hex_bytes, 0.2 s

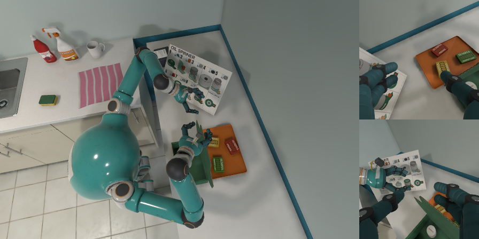R 49 775 357, 36 46 81, 84 22 -50, 48, tips 0 -33 146, 12 32 146, -12 32 147. L 56 904 557, 74 67 -11, -29 17 -94, 70, tips 0 44 145, 12 -43 147, -12 -43 147. Base. Camera 1164, -4 89 46, 100 4 0

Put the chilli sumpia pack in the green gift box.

8008008008008008009D78008008008008008008008008008DC87F90973380A8CC7258008008008008008008008008008028047FF
